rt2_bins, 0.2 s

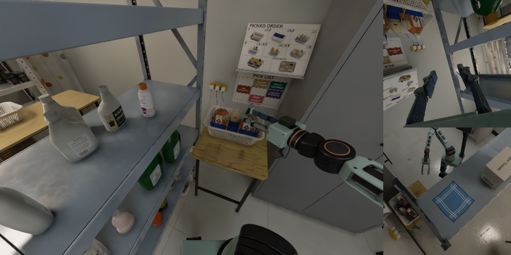R 477 -112 1205, 89 42 -17, -42 91 0, 58. Base. Head 0 40. Camera 6 135 1537, 76 0 -65, 0 -100 0

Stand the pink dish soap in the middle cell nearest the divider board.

0 128 128 128 128 128 128 148 83 145 124 128 128
